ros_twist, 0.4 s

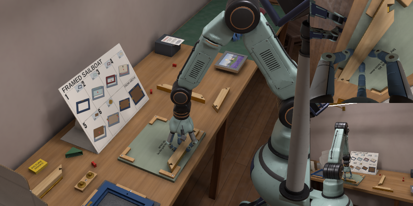R 337 112 38, -4 1 -100, 100 0 -4, 38, tips 0 -30 146, 21 15 145, -21 15 145. Base. Camera -85 1095 1021, 39 -71 -59, -88 -48 0

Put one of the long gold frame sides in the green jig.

twist: {linear: {x: -0.002, y: 0.005, z: -0.009}, angular: {x: -0.04, y: -0.01, z: 0.00}}
gripper: {position: 0.023}
thumb: {thumb_x: 0.000, thumb_y: 0.000, thumb_z: 0.000}
index: {index_x: 0.000, index_y: 0.000, index_z: 0.000}
middle: {middle_x: 0.000, middle_y: 0.000, middle_z: 0.000}
cmd_vel: {linear: {x: 0.000, y: 0.000}, angular: {z: 0.000}}
